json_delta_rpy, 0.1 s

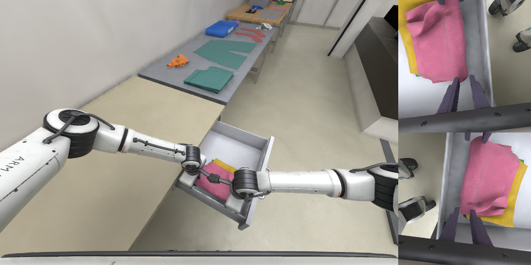R 329 -142 718, 10 -5 -99, 88 -47 11, 27. L 414 14 706, 10 -5 -99, -88 47 -11, 26. Base. Head 0 50. Camera 147 0 1373, 64 0 -77, 0 -100 0

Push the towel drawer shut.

{"right": {"position": {"x": 0.4, "y": -0.5, "z": 9.7}, "rotation": {"roll": 0.3, "pitch": 0.6, "yaw": 0.0}}, "left": {"position": {"x": 0.4, "y": -0.4, "z": 11.2}, "rotation": {"roll": 0.4, "pitch": 0.6, "yaw": 0.0}}}
